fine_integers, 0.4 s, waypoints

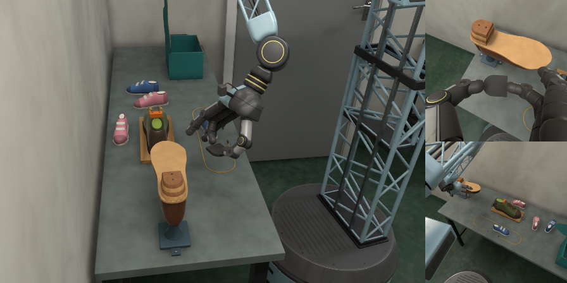R 656 244 212, 56 18 -81, 23 -97 -6, 42, tips 0 -35 158, 30 94 176, 0 30 160, -30 95 176. Camera 965 1057 818, -28 -78 -56, -95 32 4
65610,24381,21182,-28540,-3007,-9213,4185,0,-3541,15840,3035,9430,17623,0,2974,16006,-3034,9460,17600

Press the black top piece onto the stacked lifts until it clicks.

73943,30927,24918,-29922,1257,-9527,2695,0,-2974,15581,3034,9433,17618,0,2132,15674,-3034,9537,17531
